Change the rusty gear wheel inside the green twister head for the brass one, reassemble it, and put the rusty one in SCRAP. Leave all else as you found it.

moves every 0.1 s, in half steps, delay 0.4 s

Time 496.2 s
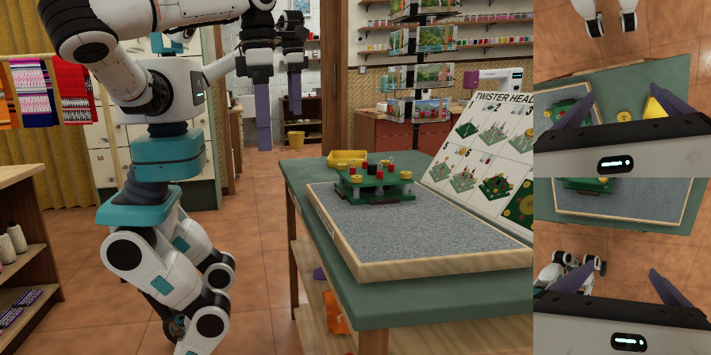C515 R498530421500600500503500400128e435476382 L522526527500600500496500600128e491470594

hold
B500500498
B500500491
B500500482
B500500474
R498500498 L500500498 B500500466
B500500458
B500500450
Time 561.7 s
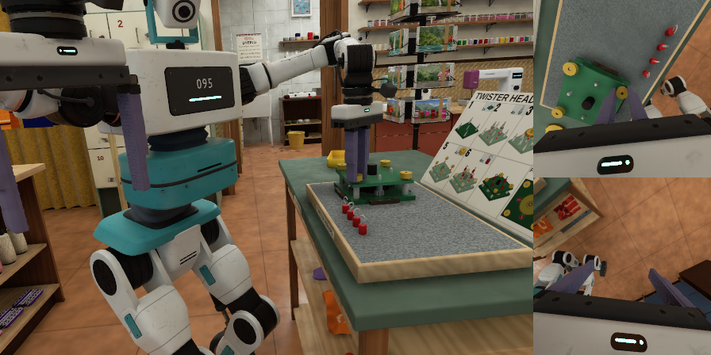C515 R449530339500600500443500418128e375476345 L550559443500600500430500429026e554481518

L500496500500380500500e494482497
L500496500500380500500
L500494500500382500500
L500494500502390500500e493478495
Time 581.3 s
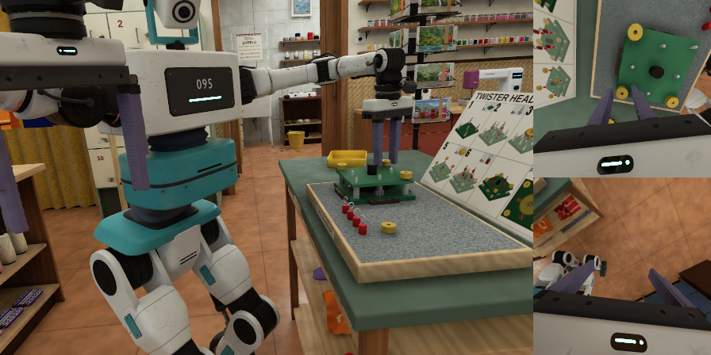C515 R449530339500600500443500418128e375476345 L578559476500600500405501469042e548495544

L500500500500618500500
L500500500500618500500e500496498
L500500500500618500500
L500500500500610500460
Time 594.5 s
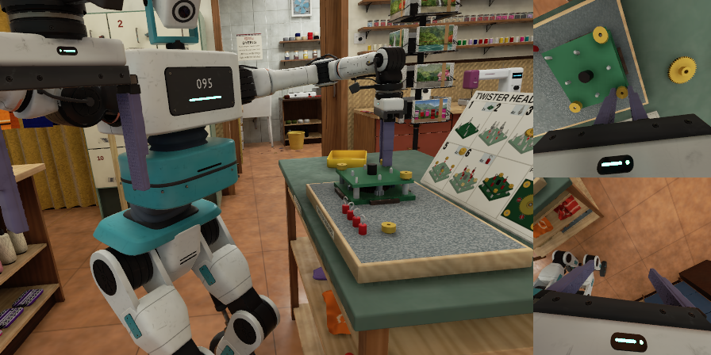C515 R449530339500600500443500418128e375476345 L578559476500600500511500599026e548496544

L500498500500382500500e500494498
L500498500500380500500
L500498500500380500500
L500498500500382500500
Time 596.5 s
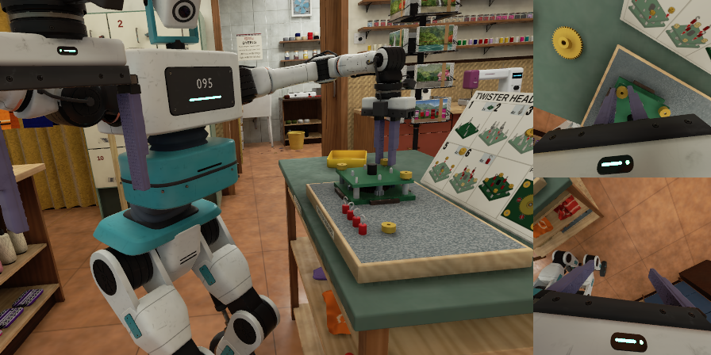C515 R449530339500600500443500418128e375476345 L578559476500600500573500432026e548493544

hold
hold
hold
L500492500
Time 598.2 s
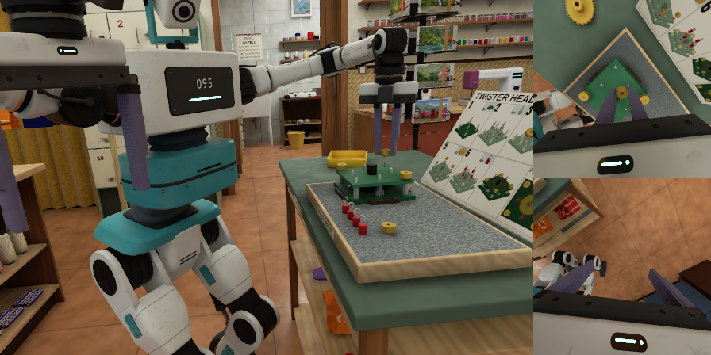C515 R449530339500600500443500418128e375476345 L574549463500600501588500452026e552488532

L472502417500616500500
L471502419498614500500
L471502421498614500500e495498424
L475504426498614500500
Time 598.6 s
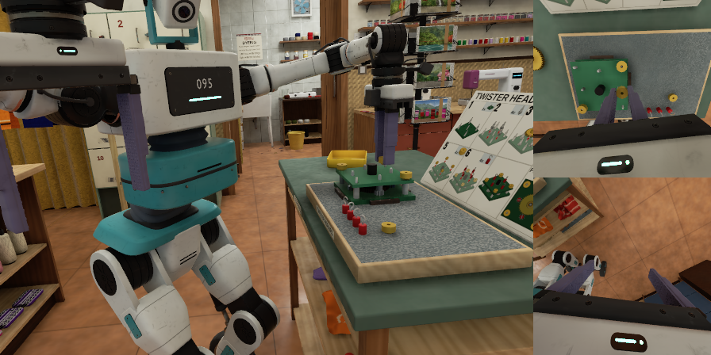C515 R449530339500600500443500418128e375476345 L566550442500600501509501400026e556487516

L480506441498612500500
L484514455498602500500
L488538460498562500500
L487560462
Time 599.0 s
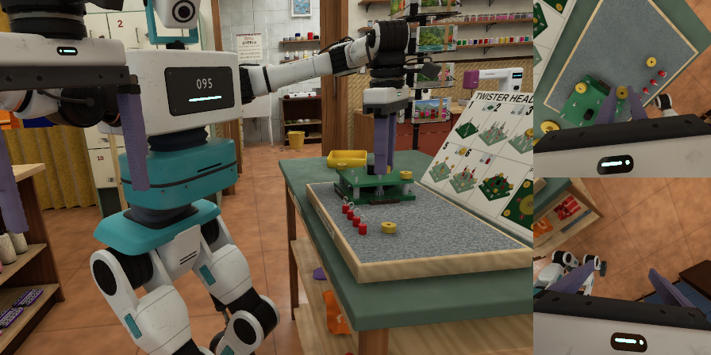C515 R449530339500600500443500418128e375476345 L561550427500600501438500422026e556488499

L492562475500502500500
L497546492
L500524500
hold
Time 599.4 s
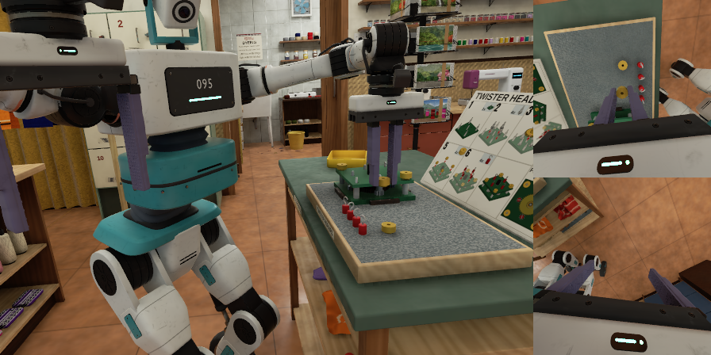C515 R449530339500600500443500418128e375476345 L556555413500600500400500490026e554491488

hold
hold
L500508500
L500518500
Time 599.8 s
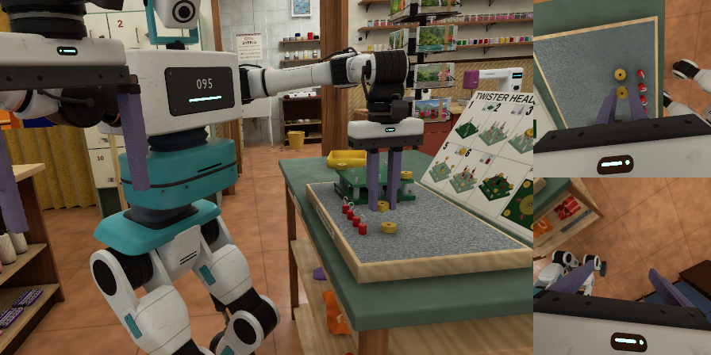C515 R449530339500600500443500418128e375476345 L555565410500600500400500491026e554496485

L500528502
L500530502
L500526500
L500518500500500500516
hold
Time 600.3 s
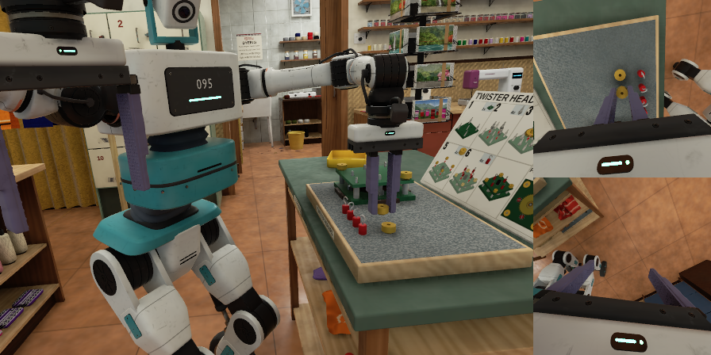C515 R449530339500600500443500418128e375476345 L555567410500600500400500491026e554497485

hold
hold
hold
hold
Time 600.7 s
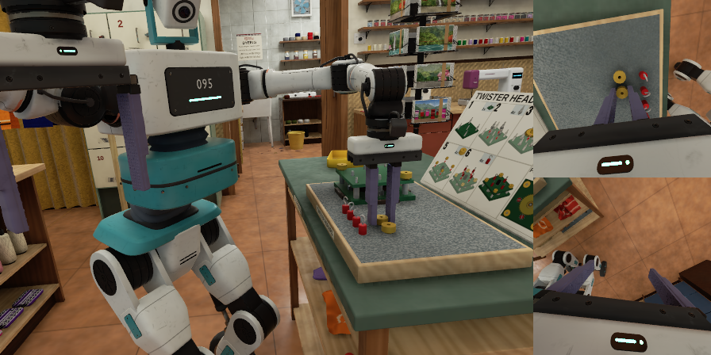C515 R449530339500600500443500418128e375476345 L555572410500600500400500491026e554500485

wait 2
L500484500
L500462500
L502432502
L505414507500504500500
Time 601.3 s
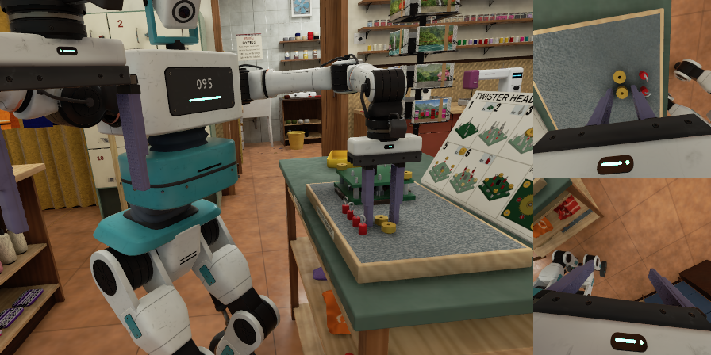C515 R449530339500600500443500418128e375476345 L555572410500600500400500491042e554500485

L514426518500522500500
L520452529500544500500
L525474534502574500500
L529486539502598500500
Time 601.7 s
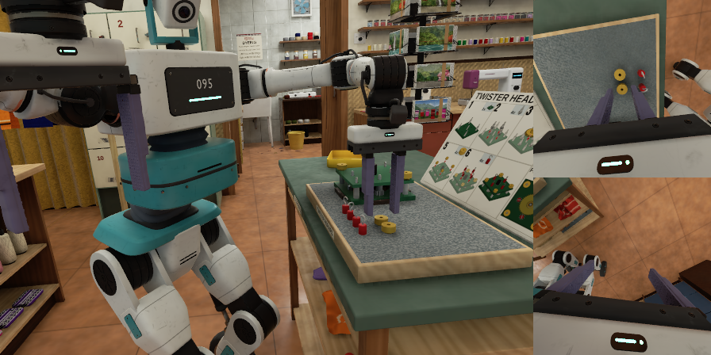C515 R449530339500600500443500418128e375476345 L555564410500600500400500491042e554496485

L532496543500608502500
L535502552500610502500e509506548
L539504554500612500500e507504548
L539502554500612498500e505506545
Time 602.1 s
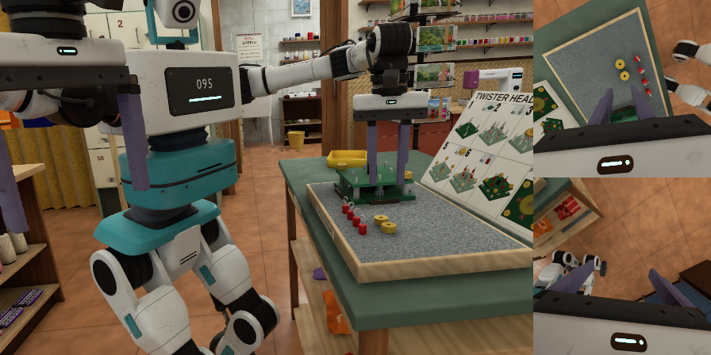C515 R449530339500600500443500418128e375476345 L559552416501600500403501525042e555491491

L539502554502610498500e502504543
L539502554502610500500
L539502552502612500500
L537502552500608500500
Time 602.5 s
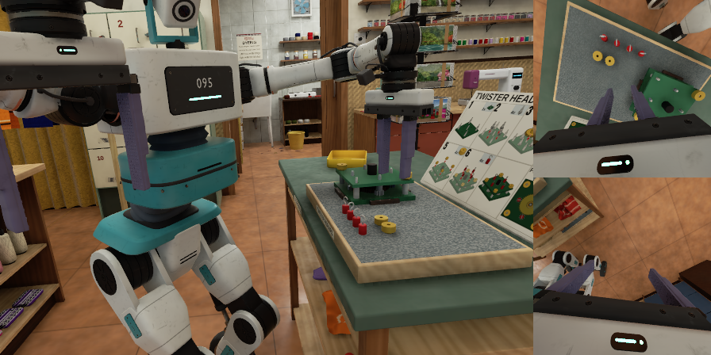C515 R449530339500600500443500418128e375476345 L566552425500600499443500582042e557492501

L530502545500592500500
L523502534502570500500
L514502518502538500500
hold
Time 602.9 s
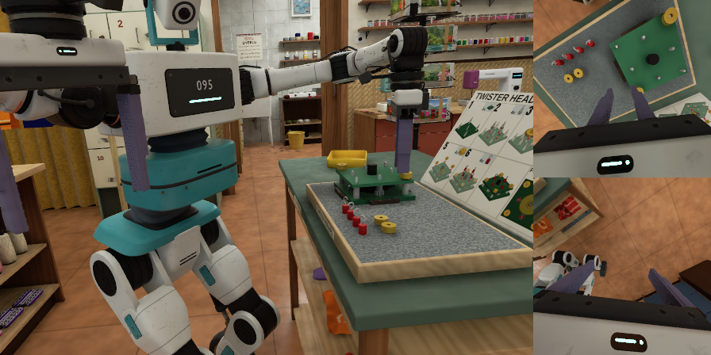C515 R449530339500600500443500418128e375477345 L575552438500600500534500594042e557494511

L500500500500502498500
hold
hold
L500516500500518500500
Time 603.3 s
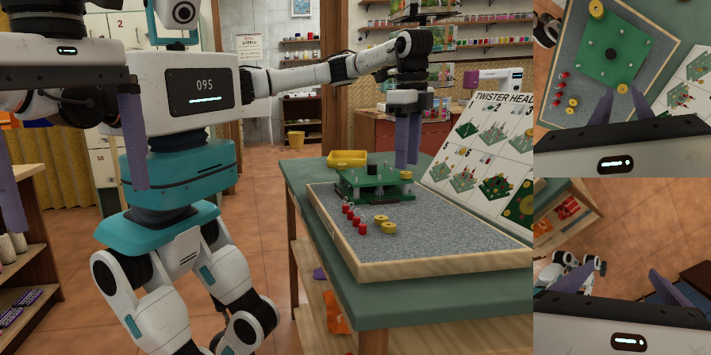C515 R449530339500600500443500418128e375477345 L580553446500600500576500564042e557496516

L500530500500534500500
L500534500500530500500
L500526500500518500460
L500516500500508500460
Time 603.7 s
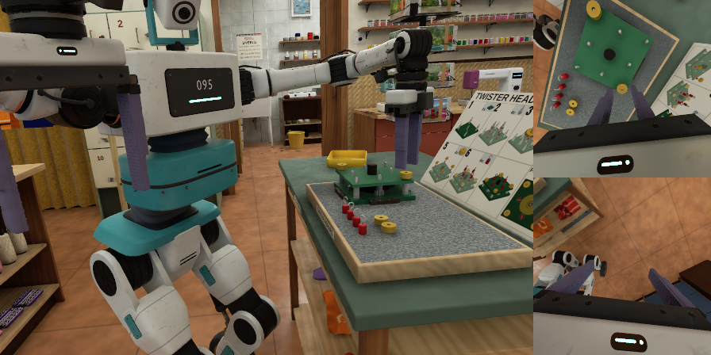C515 R449530339500600500443500418128e375477345 L580553446500600500577500564042e557496516

L500504500500502500460
L500500500500500500471
hold
hold
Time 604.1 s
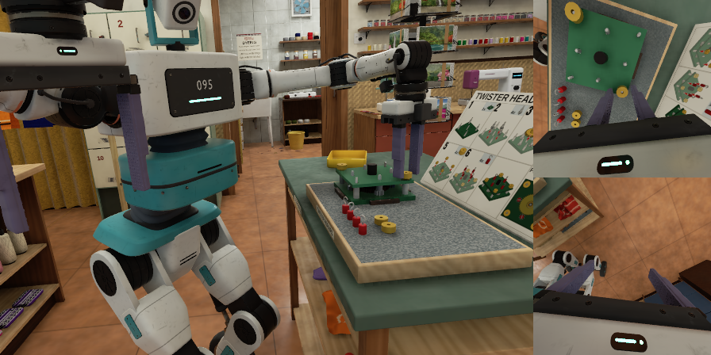C515 R449530339500600500443500418128e375477345 L580559446500600500588500547042e557498517

L500500500500450500500
L500500500500400500500e500494500
L502500500500382500500
L502500500500382500500
L502500500500380500500
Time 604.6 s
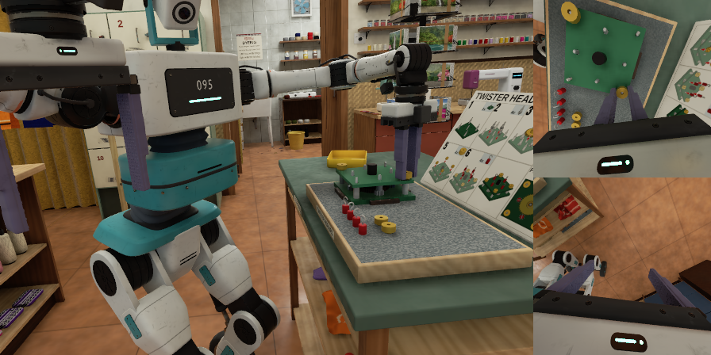C515 R449530339500600500443500418128e375477345 L580560446500600500589500546025e557499517

L500500500500380500500
L500500500500382500500e500494500
L500500500500382500500
L500500500500382500500
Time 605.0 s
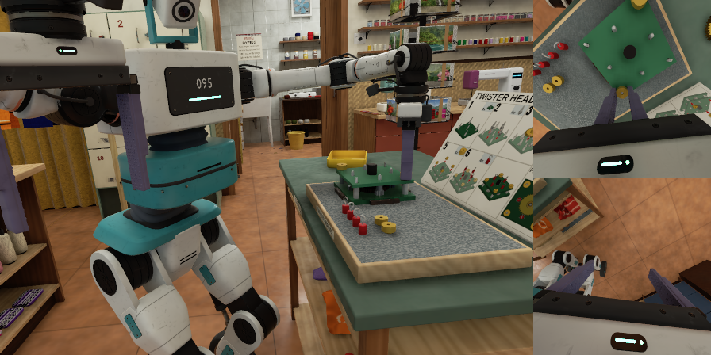C515 R449530339500600500443500418128e375476345 L580560446500600500527500596025e557498517

L500500500500382500500
L500500500500380500500e500496500
L500500500500380500500
L500500500500382500500
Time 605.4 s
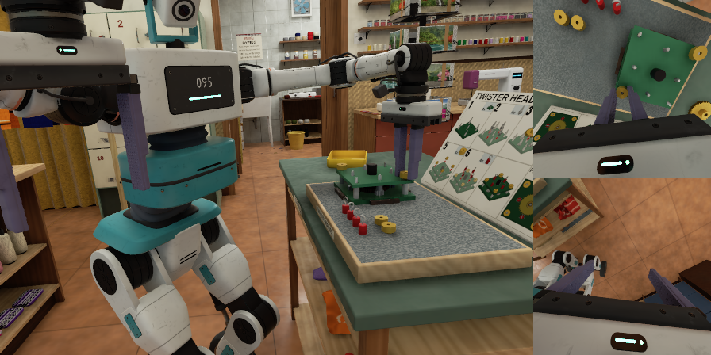C515 R449530339500600500443500418128e375476345 L580560446500600500442500581025e557497517

L500500500500382500500
L500500500500382500500e500492498
L500500500500382500500
L500500500502380500500
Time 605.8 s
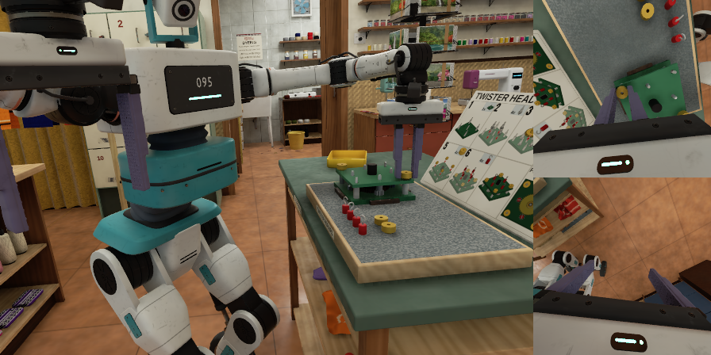C515 R449530339500600500443500418128e375476345 L580560446500600500400500505025e557497517

L500500500502380500500
L500500500500382500500
L500500500500382498500
L500500500502380500500e498490500
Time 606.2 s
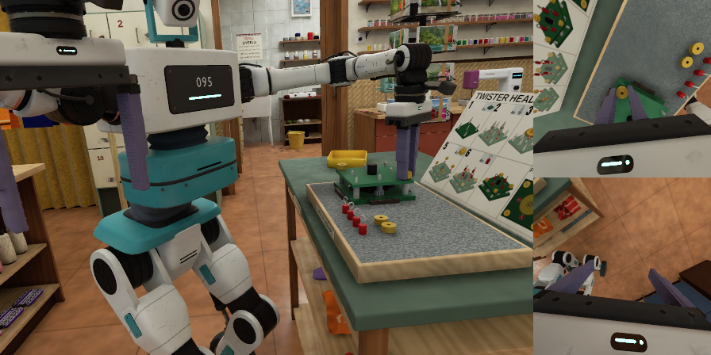C515 R449530339500600500443500418128e375476345 L580560446500600500434500425025e557496517

L500500500500380500500
L500500500502382500500
L500500500502382500500
L500500500500382500500
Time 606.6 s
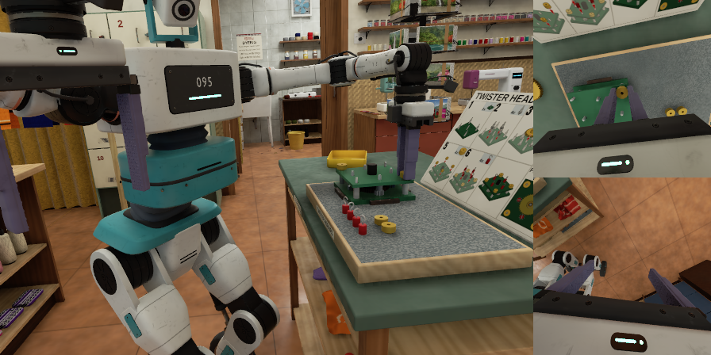C515 R449530339500600500443500418128e375476345 L580560446500600500518500402025e557496517

L500500500500390500500
L500500500500430500500
hold
hold
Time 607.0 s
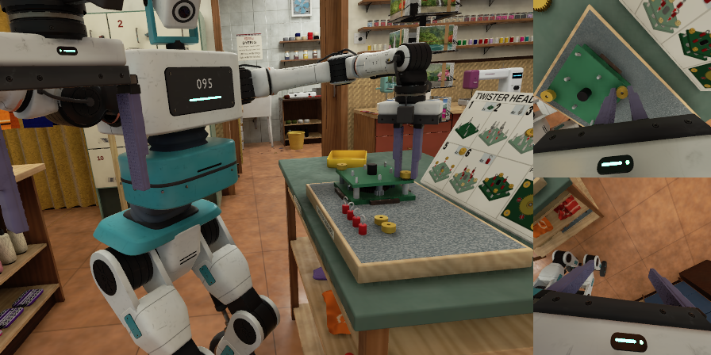C515 R449530339500600500443500418128e375476345 L580560446500600500588500453025e557495517

L500500500500500500500
L500500500500500500516
hold
hold
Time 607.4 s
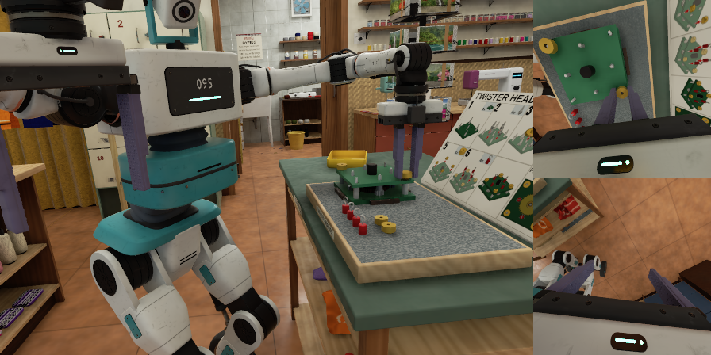C515 R449530339500600500443500418128e375476345 L580560446500600500600500504025e557495517

hold
L500500500500508500500
L500500500500550500500
L500500502500594500500e500496500
L502500502500614500500
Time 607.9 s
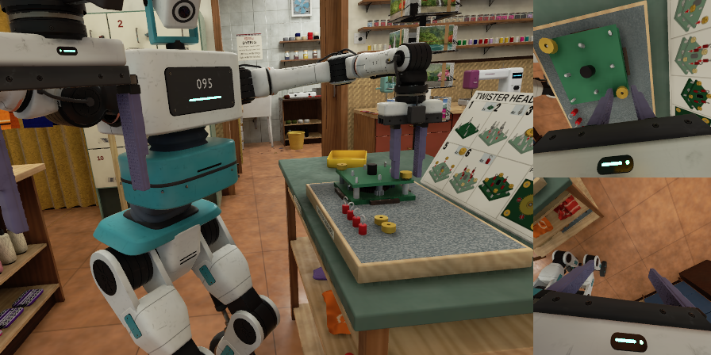C515 R449530339500600500443500418128e375476345 L580560446500600500600500504041e557495517

L500500500500618500500
L500500500500620500500
L500500500500620500500
L500500500500618500500
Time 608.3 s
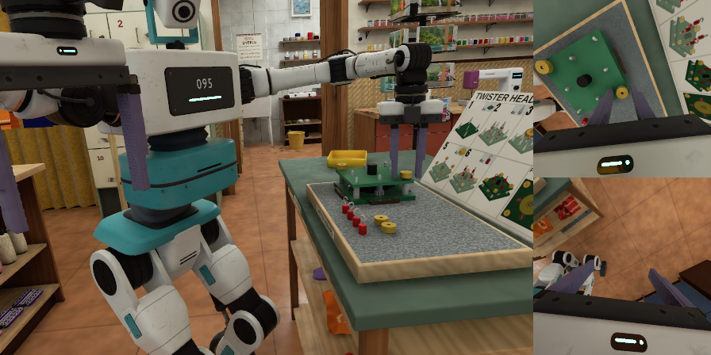C515 R449530339500600500443500418128e375476345 L580560446500600500595500468041e557495517

L500500500500618500500
L500500500500618500500e500498498
L500500500500618500500
L500500500500620500500
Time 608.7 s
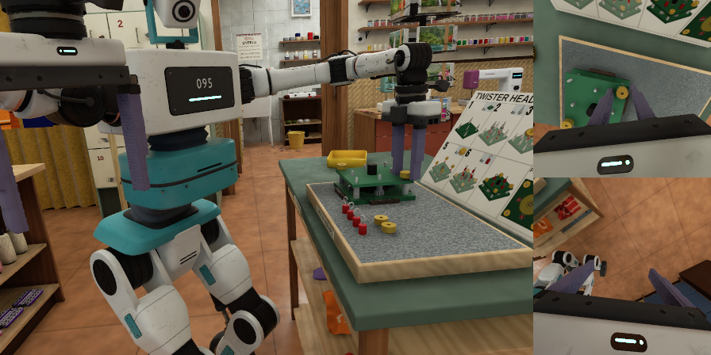C515 R449530339500600500443500418128e375476345 L580560446500600500533500406041e557496517

L500500500500620500500
L500500500500618500500
L500500500500618502500
L500500500500618502500e500500500
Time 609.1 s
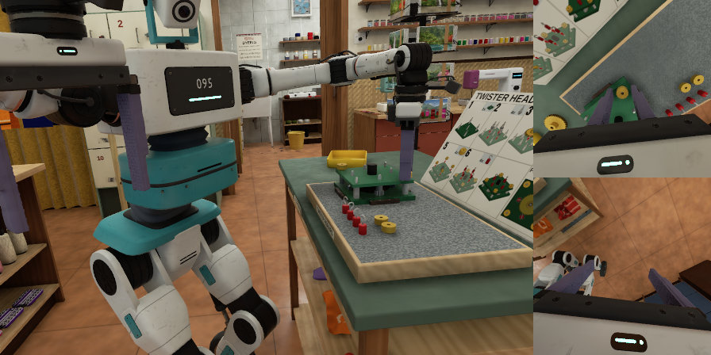C515 R449530339500600500443500418128e375476345 L580560446500600500447500415041e557496517

L500500500500618500500
L500500500500620500500
L500500500500620500500
L500500500500618500500
